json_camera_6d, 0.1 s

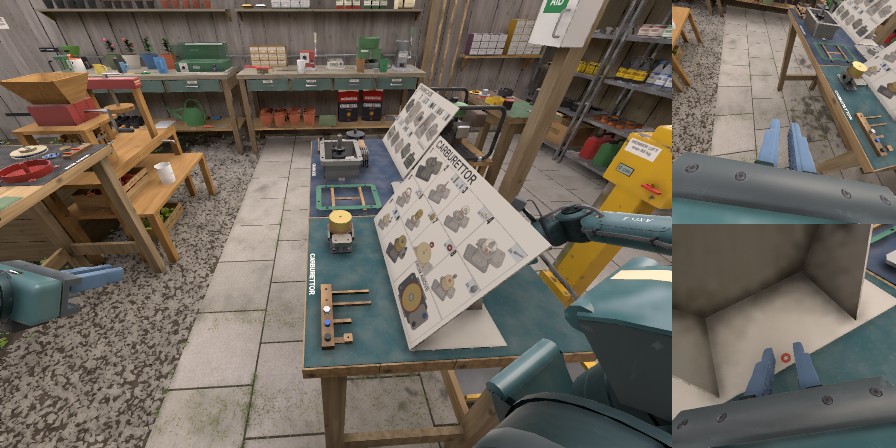R 324 75 656, -75 36 55, 27 -59 76, 25. L -355 77 424, 22 -3 97, 96 17 -22, 12. Base. Camera 512, 0 -79 -61
{"right": {"position": [0.324, 0.075, 0.656], "rotation": [-0.601, -0.722, -0.343, 0.275, -0.590, 0.759], "gripper": 0.025}, "left": {"position": [-0.355, 0.077, 0.424], "rotation": [0.155, -0.986, -0.062, 0.962, 0.165, -0.217], "gripper": 0.012}, "base": [0.000, 0.000, 0.000]}

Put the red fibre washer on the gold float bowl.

{"right": {"position": [0.323, 0.081, 0.659], "rotation": [-0.607, -0.719, -0.338, 0.277, -0.590, 0.758], "gripper": 0.025}, "left": {"position": [-0.355, 0.077, 0.424], "rotation": [0.155, -0.986, -0.062, 0.962, 0.165, -0.217], "gripper": 0.012}, "base": [0.000, 0.000, 0.000]}
